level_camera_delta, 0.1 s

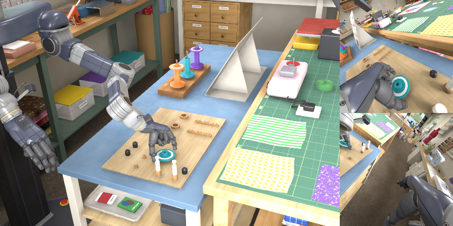R -403 636 917, 0 100 0, 85 0 -53, 96, tips 15 -12 123, 21 106 124, 4 106 125, -13 107 122, -28 104 102. L -58 778 1129, 18 96 -19, -74 0 -68, 55, tips 15 1 124, 15 -94 125, 6 -43 74, -10 -40 66, -21 -39 60. Base. Camera 808, -2 48 88, 100 5 0

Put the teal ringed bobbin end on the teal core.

R500500500500500500500 L500505500500500500501t500500500i500499500m500500499r500500500l500500500 B500500500
